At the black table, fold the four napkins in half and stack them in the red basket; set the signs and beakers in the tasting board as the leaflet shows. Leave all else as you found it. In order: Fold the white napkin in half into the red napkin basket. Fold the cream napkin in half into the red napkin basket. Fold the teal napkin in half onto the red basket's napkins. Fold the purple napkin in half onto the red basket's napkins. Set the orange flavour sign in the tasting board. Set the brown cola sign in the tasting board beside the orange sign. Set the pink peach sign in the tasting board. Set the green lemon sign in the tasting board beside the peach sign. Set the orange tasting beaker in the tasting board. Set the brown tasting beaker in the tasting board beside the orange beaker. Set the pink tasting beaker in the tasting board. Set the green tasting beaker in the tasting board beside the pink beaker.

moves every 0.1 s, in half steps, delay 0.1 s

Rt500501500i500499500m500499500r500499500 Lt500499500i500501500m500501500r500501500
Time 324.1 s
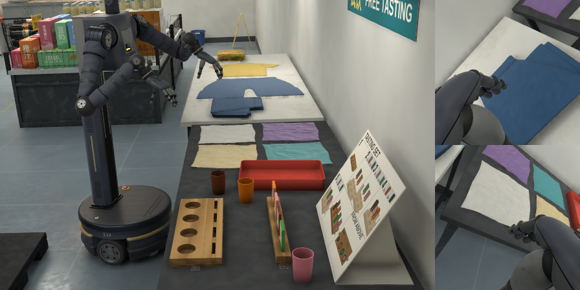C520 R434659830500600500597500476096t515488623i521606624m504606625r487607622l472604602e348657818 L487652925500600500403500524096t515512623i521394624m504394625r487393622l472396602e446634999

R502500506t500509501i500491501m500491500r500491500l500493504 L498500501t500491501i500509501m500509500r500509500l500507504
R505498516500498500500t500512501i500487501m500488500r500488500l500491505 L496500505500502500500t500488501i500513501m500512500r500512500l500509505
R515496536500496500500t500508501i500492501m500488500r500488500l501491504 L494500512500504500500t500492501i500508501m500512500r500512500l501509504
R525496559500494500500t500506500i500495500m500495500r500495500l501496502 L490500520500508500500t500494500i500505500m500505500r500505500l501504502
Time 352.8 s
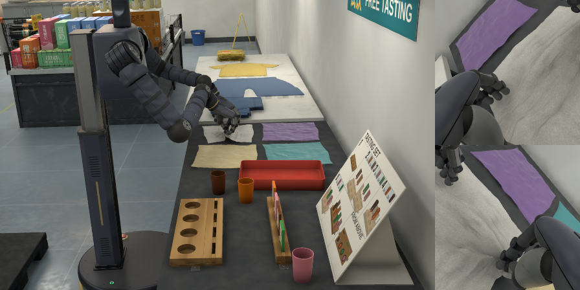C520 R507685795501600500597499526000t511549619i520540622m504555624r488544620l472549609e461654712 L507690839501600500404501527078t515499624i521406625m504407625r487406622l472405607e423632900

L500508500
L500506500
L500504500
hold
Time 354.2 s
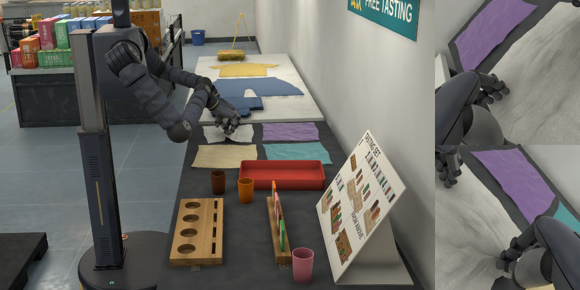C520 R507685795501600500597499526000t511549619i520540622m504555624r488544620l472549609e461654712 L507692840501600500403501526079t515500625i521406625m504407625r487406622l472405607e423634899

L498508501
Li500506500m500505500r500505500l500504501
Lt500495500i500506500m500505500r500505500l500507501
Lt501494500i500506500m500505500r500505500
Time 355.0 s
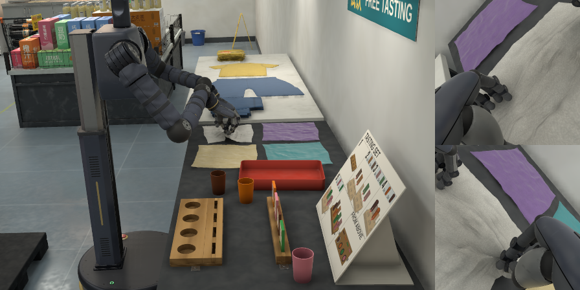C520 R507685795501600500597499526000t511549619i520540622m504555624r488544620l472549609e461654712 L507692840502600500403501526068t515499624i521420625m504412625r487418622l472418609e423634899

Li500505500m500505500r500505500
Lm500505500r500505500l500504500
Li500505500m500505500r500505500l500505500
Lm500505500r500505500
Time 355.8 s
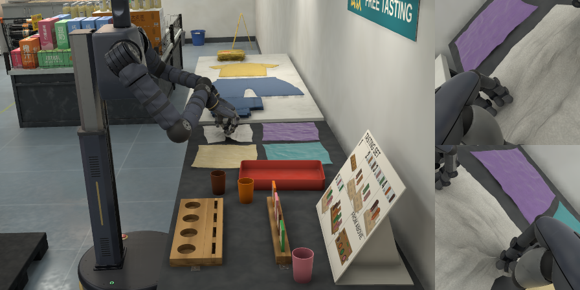C520 R507685795501600500597499526000t511549619i520540622m504555624r488544620l472549609e461654712 L507692839502600500403502526062t515499624i521424626m504420625r487431622l472430609e423634899

Li500506500m500505500r500505500l500505500
Lm500505500r500505500l500505500
Li500504500m500505500r500505500l500506500
Li500502500m500506500r500505500l500506500
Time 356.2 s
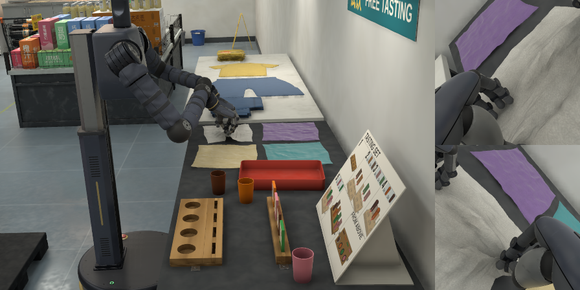C520 R507685795501600500597499526000t511549619i520540622m504555624r488544620l472549609e461654712 L507692839502600500403502526059t515498624i521425626m504424626r487437622l472437609e423634899

Lr500505500l500506500
Li500501499m500506499r500505500l501506500
Lt500491501i500506499m500503499r500492500l501489500
Lt500484500i500508498m500505498
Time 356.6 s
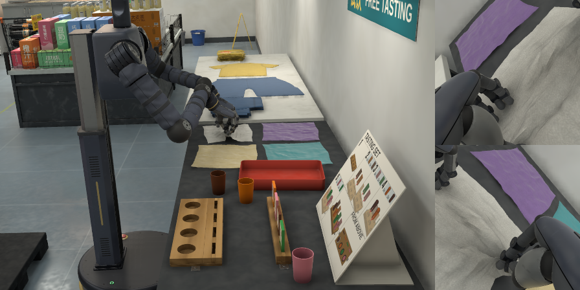C520 R507685795501600500597499526000t511549619i520540622m504555624r488544620l472549609e461654712 L507692839502600500403502526056t515498624i521427625m504426626r487443622l472444610e423634899

Lt501478499i499510498m500504499
Lt501478498i499509498m500505499r500499500l500498500
Lt501478498i500508499m500505499r500503500l500503500
L504506502t502480498i500507500m500506500r500506500l500506500
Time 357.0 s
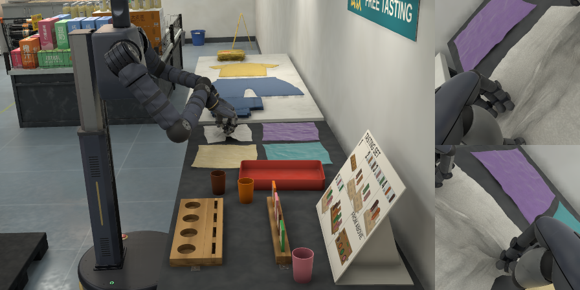C520 R506685795502600500597499526000t511549619i520540622m504555624r488544620l472549609e461654712 L506692840501600500403501526038t515487624i520438623m504432624r487434622l473432610e423634899

Lt502482498i500506500m500506500r500506500l500506500
Lt501485498i500506499m500506500r500506500l500506500
Lt501487498i500506499m500506500r500506500l500506500
L503506500t501488498i500505499m500505500r500505500l500505500
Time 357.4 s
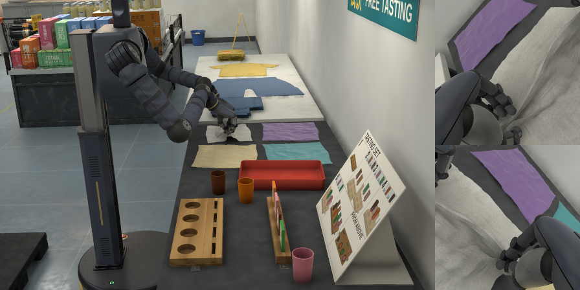C520 R507685795501600500597499526000t511549619i520540622m504555624r488544620l472549609e461654712 L507692840501600500403501526016t515473623i521446623m504440624r487441622l473439610e423633899

L503506500t501490498i500505500m500505500r500505500l500505500
Lt501491498i500505499m500505499r500505500l500505500
Lt501491498i500506499m500505499r500505500l500505500
L500508500t500490498i499506499m500505500r500505499l500505499
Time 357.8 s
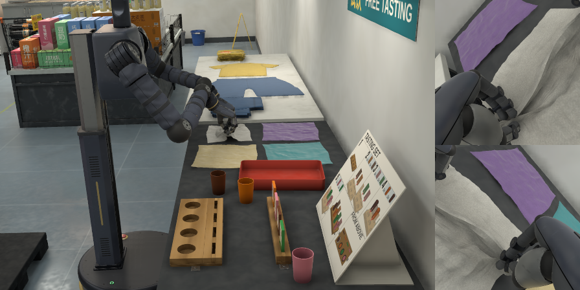C520 R507685795501600500597499526000t511549619i520540622m504555624r488544620l472549609e462654712 L507693840501600500403501526006t516468622i521450623m504445624r487447622l472445610e423634899

Lt500489497i499507499m500504500r500504499
Li499507499m501504500r500503500l500503500
Lt501486496i500508498m501505499
Li500508497
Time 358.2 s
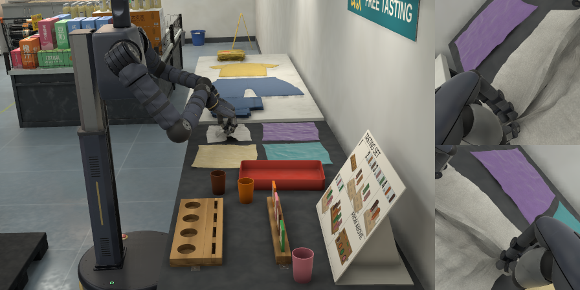C520 R507685795501600500597499526000t511549619i520540622m504555624r488544620l472549609e462654712 L507692839502600500403502526003t515469623i520453624m504449624r487452622l472450609e423634899

L498508501t501484496i500508497m500505499
Lm500505498
Lt501483495i498508496m500506498
Lt501482495m500507498
hold
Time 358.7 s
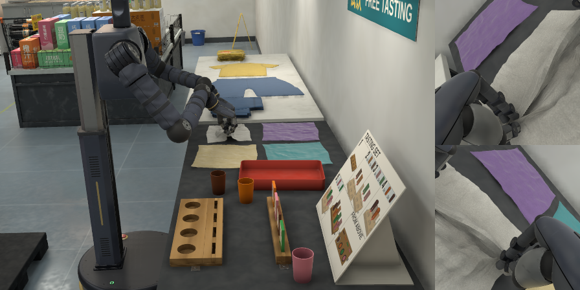C520 R507685795501600500597499526000t511549619i520540622m504555624r488544620l472549609e461654712 L507692840502600500403502526002t515468624i520454624m504450625r487453622l472451609e423634899

hold
Li501509496
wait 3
L498508501
hold
L500510503
hold
hold
L498506501
R501500502 L498502501
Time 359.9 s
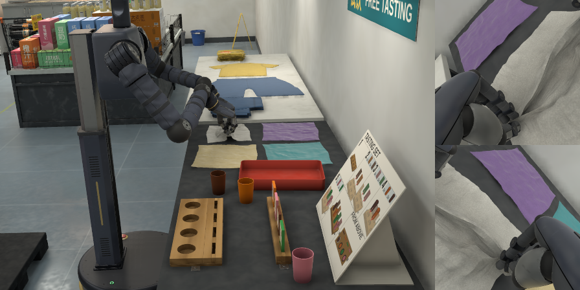C520 R507685795501600500597499526000t511549619i520540622m504555624r488544620l472549609e461654712 L507692839502600500403502526000t516467624i521453624m504451626r487453622l472451609e423633899

R501496502 L498494501
R500494500 L498484501
R499490498 L498476501
R500490497 L498470501
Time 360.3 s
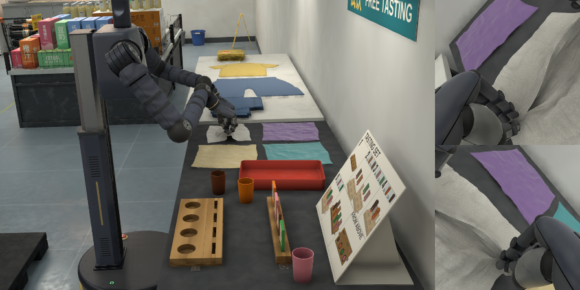C520 R507684795501600500597499526000t511549619i520540622m504555624r488544620l472549609e462654712 L507690840501600500403501526000t516466624i521452625m504452626r487453622l472451609e423633900

R502488499 L500468500
R500486500 L500468500
R500484500 L500468500
R500484500 L500468500
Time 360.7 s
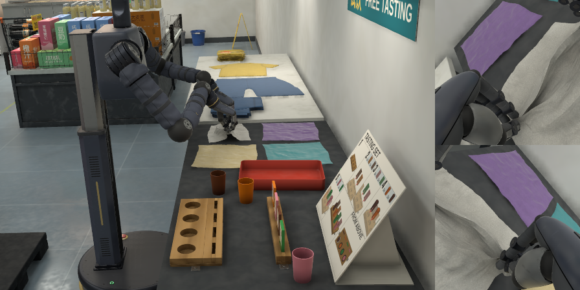C520 R507682795501600500597499526000t511550619i520540622m504555624r488544620l472549609e462653712 L507684840501600500403501526000t516466624i521452625m504452626r487453622l472451609e423630901

R500482500 L500470500
R500480500 L500470500
R500478500 L500470500
R499476498e513490500 L500470500
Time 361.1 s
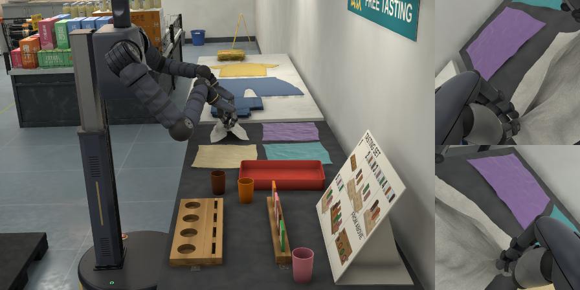C520 R507678795501600500597499526000t511550619i520540622m504555624r488544620l472549609e464653713 L507677840502600500403502526000t516466624i521452625m504452626r487453622l472451609e424628903

R500474500 L499468498
R500474500 L499468498
R500472500 L500470500
R500470500 L500470500
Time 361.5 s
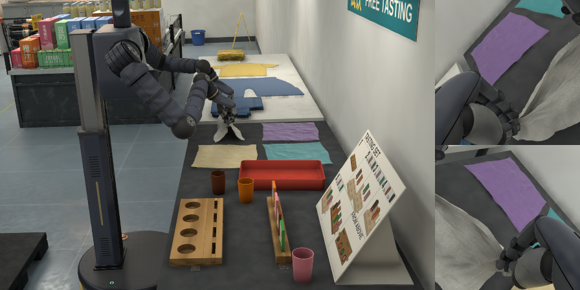C520 R507672795501600500597499526000t511550619i520540622m504555624r488544620l472549609e466651714 L506671840502600500403501526000t516466624i521452625m504452626r487453622l472451609e425625904

R500470500 L502472499
R500468500 L500474500
R500468500 L500474500
R500470500 L500474500
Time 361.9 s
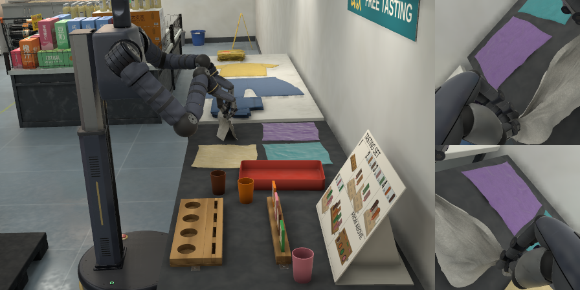C520 R507666795501600500597499526000t511550619i520540622m504555624r488544620l472549609e468649715 L507665840501600500403501526000t516466624i521452625m504452626r487453622l472451609e427624904

R500470500 L500476500
R500470500 L500476500
R500472500e518484501 L499480498
R500476500e522478496 L499484498
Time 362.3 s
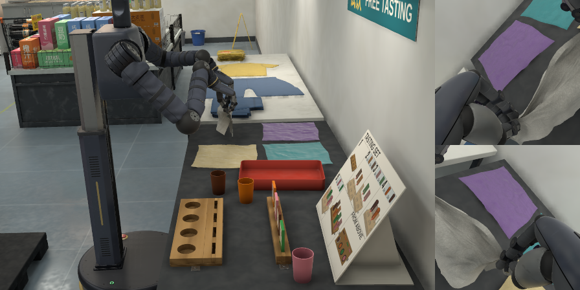C520 R507659795501600500597499526000t511550619i520540622m504555624r488544620l472549609e470647717 L507659840501600500403501526000t516466624i521452625m504452626r487453622l472451609e428622905

R502484499e519480495 L500488500
R500490500e514486495 L500492500
Re509492495 L500496500
R499498498501500502500
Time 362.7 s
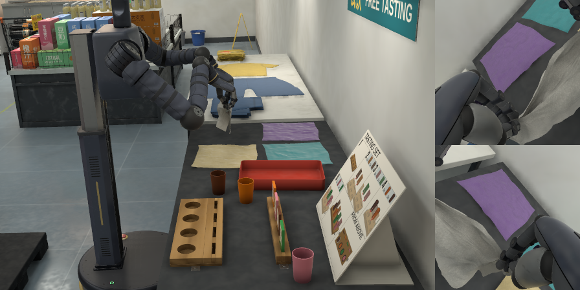C520 R507656795502600500597499526000t511550619i520540622m504555624r488544620l472549609e474643716 L506657840501600500403501526000t516466624i521452625m504452626r487453622l472451609e428621905

R499500498
hold
hold
hold
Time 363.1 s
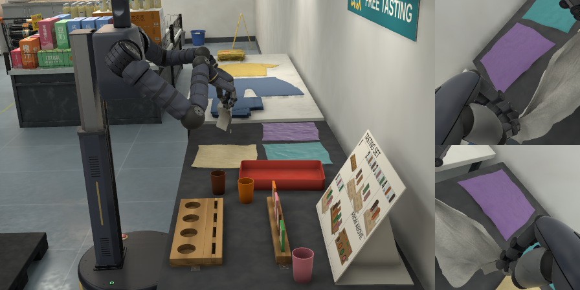C520 R507655795501600500597499526000t511550619i520540622m504555624r488544620l472549609e475643716 L507656840501600500403501526000t516466624i521452625m504452626r487453622l472451609e428621905

hold
R500500500
hold
hold
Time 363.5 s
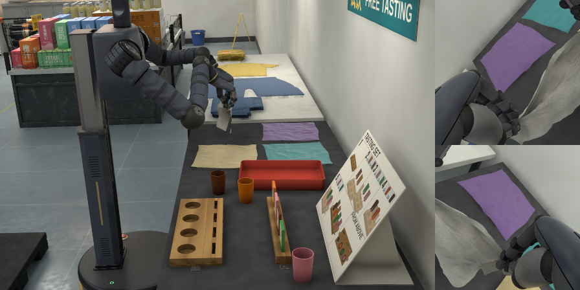C520 R507655795501600500597499526000t511550619i520540622m504555624r488544620l472549609e475643716 L507656840501600500403501526000t516466624i521452625m504452626r487453622l472451609e428621905

hold
hold
hold
hold
R500502497499502498500e505494496 L505498496500502500500
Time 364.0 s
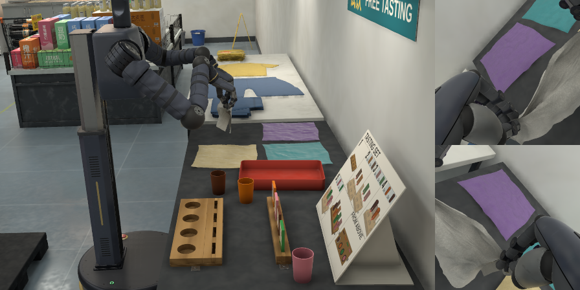C520 R507655795501600500597499526000t511550619i520540622m504555624r488544620l472549609e475643716 L507656840501600500403501526000t516466624i521452625m504452626r487453622l472451609e428621905

R501502494499504498500e508490491 L511494494501504502500
R504500489499508498500e510488490 L518494491500508500500
R506498485500514500500e511488491 L526496485500514500500
R505496481502520499500e514482489 L536496477499520498500
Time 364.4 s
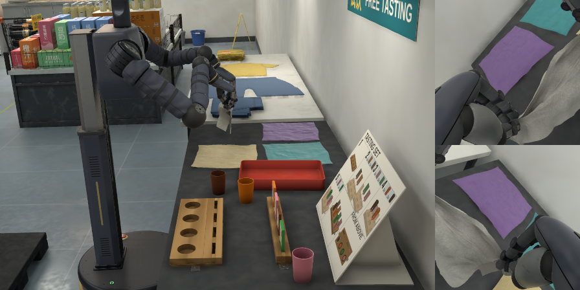C520 R507656793502600500598498521000t511550619i520540622m504555624r488544620l472549609e476641715 L509656838501600500405501530000t516466624i521452625m504452626r487453622l472451609e431622904

R506494478500524497500e517478489 L544494471500524497500
R509494475499526498500e518474491 L548494471500526497500
R509494475499526498500e519474493 L548496468500526497500
R508494478499526498500e521474494 L548494468499526498500
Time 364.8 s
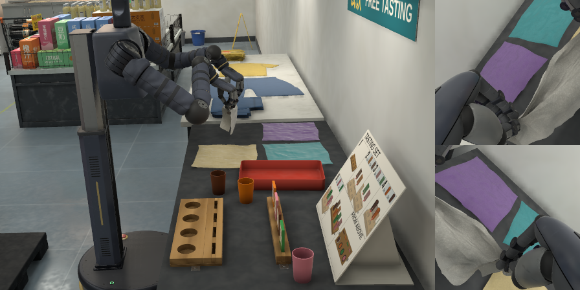C520 R509654789503600499600497504000t511550619i520540622m504555624r488544620l472549609e479637713 L519655832502600500412502547000t516466624i521452625m504452626r487453622l472451609e439625899

R507494479499526498500e519474495 L547494466499526498500
R510494480499526498500e519470498 L547494466498524497500
R510494480499524498500e524460494 L547494466499524496500m501505497
R509494483499524498500e535436493 L544494466500526497500
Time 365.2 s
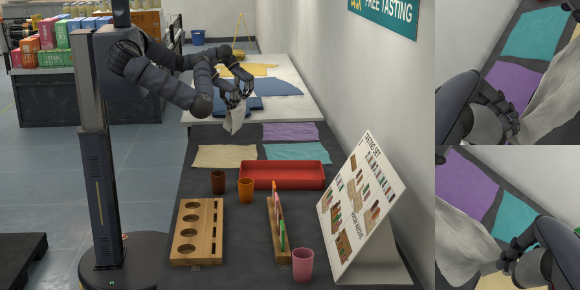C520 R511653784504600498599495485000t511550619i520540622m504555624r488544620l472549609e483631712 L529654825504600498422504562000t516466624i521452625m504452626r487453622l472451609e450627892

R511494481499526498500e538422493 L545494463499526498500
R512494483499528498500e534422499 L545496463498526497500
R511494484499526498500e526432505 L545496463498526497500
R512494486499526498500e521440507 L543494461499526498500
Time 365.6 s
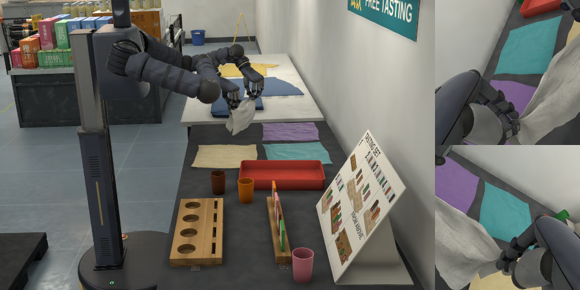C520 R513652780505600496594494466000t511550619i520540622m504555624r488544620l472549609e491616710 L539653816505600497436506577000t516466624i521452625m504453625r487453622l472451609e460627884

R512492486499526498500e516446508 L543492461499526498500
R515492486499526498500e514448512 L542494460499526498500
R513494487497524500500e511454514 L542496460499524498500
R513494490497522500500e507466512 L536496465499520498500
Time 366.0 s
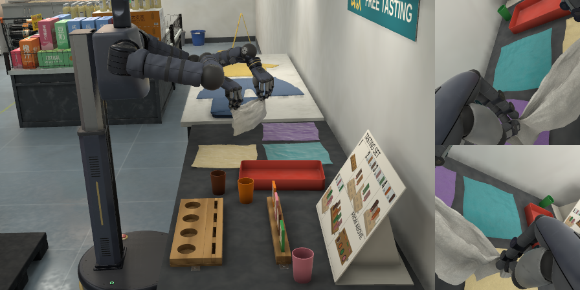C520 R516651777506600495587492450000t511550619i520540622m504556624r488544620l472549609e494604712 L547651809505600495450507586000t516466624i521452625m504453625r487453622l472451609e470624873

R509496493500518500500e505474509 L526494472499516498500
R505498496500512500500e504480505 L517496482499512498500
R502498499500506500500e502484503 L510498490499508498500
Re501490502
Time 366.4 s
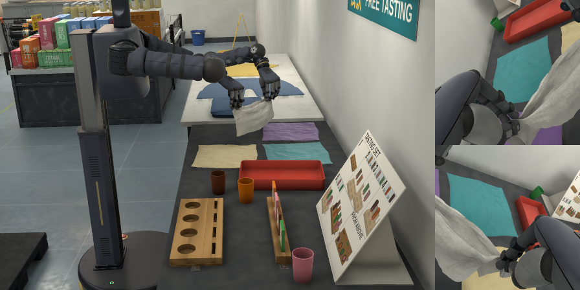C520 R518650775505600493579491439000t511550619i520540622m504555624r488544620l472549609e496598714 L553651802505600493462508592000t516466624i521452625m504453625r487453622l472451609e476622865

hold
hold
hold
Ri499495497r500503500l500504500
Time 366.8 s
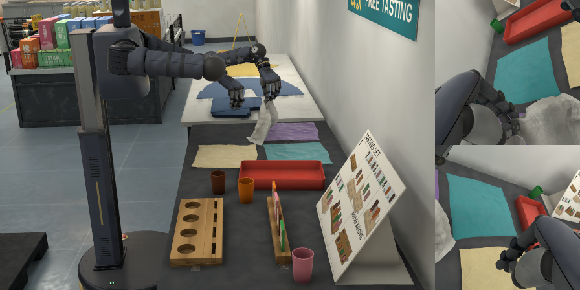C520 R518650776505600493579492439000t511550619i520540622m504556624r488544620l472549609e496597715 L554651802505600493463508593000t516466624i521452625m504453625r487453622l472451609e477621864

B500500499
B503500493
Rt505508496i498499499m501495498r500502501 B508500482
Rt503500500i499503501m500497499 B514500469
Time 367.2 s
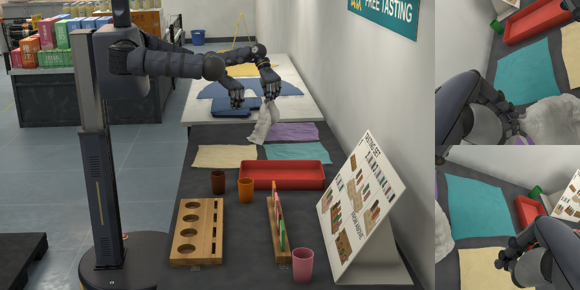C520 R518650774505600493578491438000t513551619i522540621m504556624r488547620l472553609e496597714 L554650800505600493464508593000t516466624i521452625m504452625r487453622l472451609e478621863

R505502494t502492503i500505503m500499500r499503501 L505502494 B519499458
Rt502488504i501506503m500501500 B524499448
Rm500501500 L501502494 B528498440
Ri501505502r500501501 B532498433
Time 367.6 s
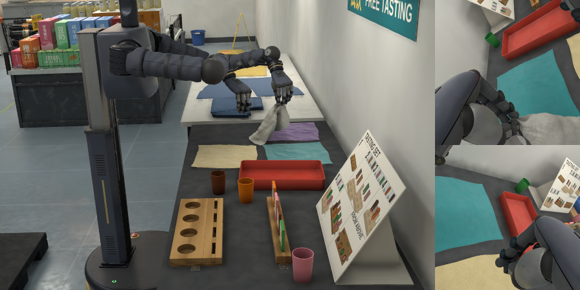C520 R525650760504600492570491429000t511548619i521543623m504557625r488550621l472553609e495597702 L564650782504600492475508596000t516466624i521452625m504452625r487453622l472451609e495621853

R499500498500502500500t502492502i502505502 L500500497 B534498427
Rt502492503i502508503m500496500 B535498424
R500502497500500500500 B536497421
Rm500496500 B536497422
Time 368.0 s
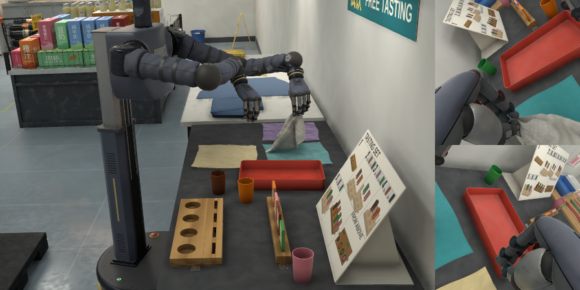C520 R534650727502600491551491414000t512541622i523549625m504556625r488551622l472553609e492597681 L577651739502600492499508600000t515466624i521452625m504452625r487453622l472451609e524621828

Rt501499501m500495500 B535497425
Rt501500501 B532498431
Rt501501501i499500500m500498500 B530498436
R498498504t501503499i499496499m500499499 B526498443
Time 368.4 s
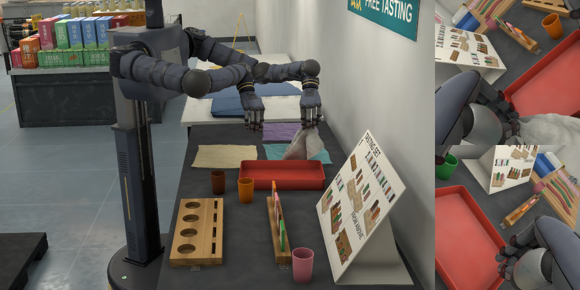C520 R534651696500600491531492405000t513539623i523551626m504550625r488551622l472553609e483597660 L579651699500600492521508598000t515466624i521452625m504452625r487453622l472451609e547621796

Rt502514494i498490496m501496498 B522499452
Rt504524489i498486494m501493497 B517499464
Rt503520491 L499498506 B512499474
R499498506t502510496i497495498m500496498 B507499485
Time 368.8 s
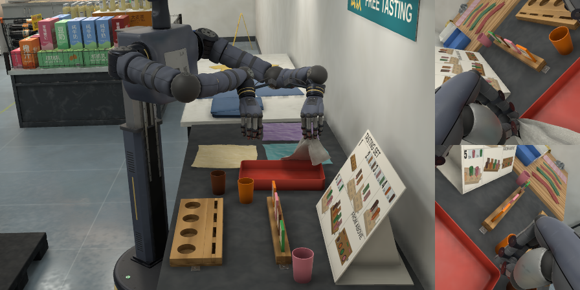C520 R532651679499600491519492402000t514544622i524547625m504550625r488551622l472553609e475597648 L576651676499600492533508594000t515466624i521452625m504452625r487453622l472451609e558621773

R499498506t500498501i497502501m500498499 L501498507
R501498504t500494502i497504501m500499500
hold
hold
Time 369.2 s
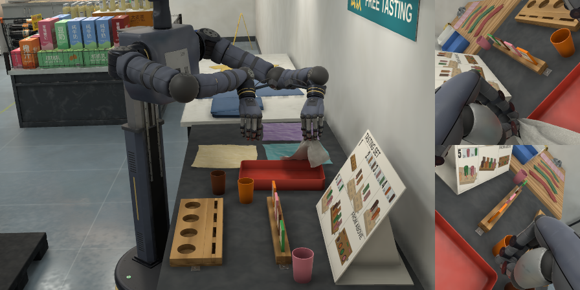C520 R531650677499600491516491402000t513544622i523549625m504550626r488551622l472553609e474597647 L575651673499600492535508593000t515466624i521452625m504452625r487453622l472451609e560621770

Rt501496500m500499499
L499500498
hold
hold
